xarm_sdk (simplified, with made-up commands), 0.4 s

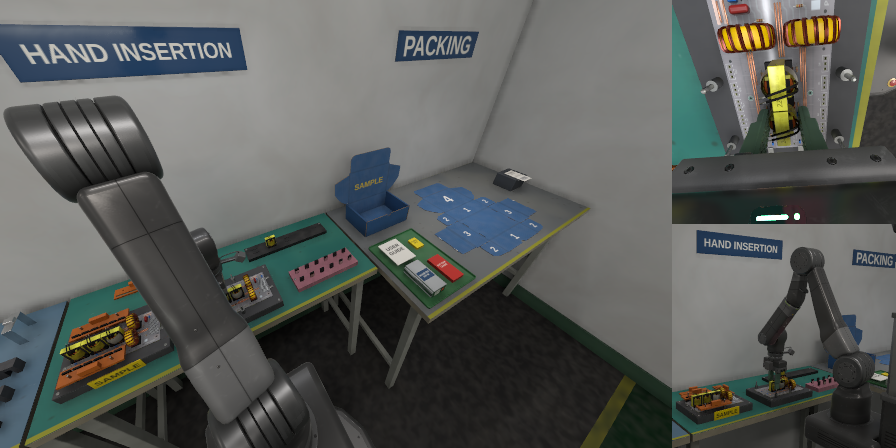R 468 24 59, 1 0 -100, -100 1 -1, 32. Base. Camera -95 -45 701, 67 -41 -62, -52 -85 0
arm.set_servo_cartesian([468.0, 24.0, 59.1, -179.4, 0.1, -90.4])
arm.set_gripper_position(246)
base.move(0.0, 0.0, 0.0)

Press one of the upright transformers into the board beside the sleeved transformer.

arm.set_servo_cartesian([467.9, 24.0, 60.3, -179.5, 0.1, -90.4])
arm.set_gripper_position(364)
base.move(-0.2, -0.2, 0.0)
